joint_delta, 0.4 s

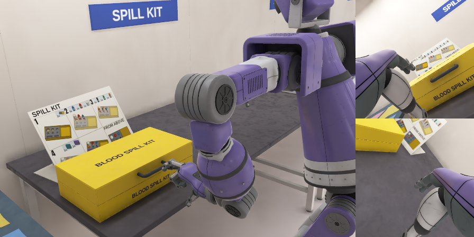R joints 97 73 -92 117 71 -43 14, 458 -228 172, 0 0 -100, 81 59 0, 96, tips 15 -12 123, 24 106 124, 7 106 125, -10 40 66. L joints 16 96 -92 122 -90 -90 155, 236 392 137, 75 0 -67, -67 0 -75, 96, tips 15 12 123, 24 -105 125, 6 -106 125, -10 -40 66. Torso joints 484. Base. Camera -342 999 649, 64 -68 -35, -74 -67 -4

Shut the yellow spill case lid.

done
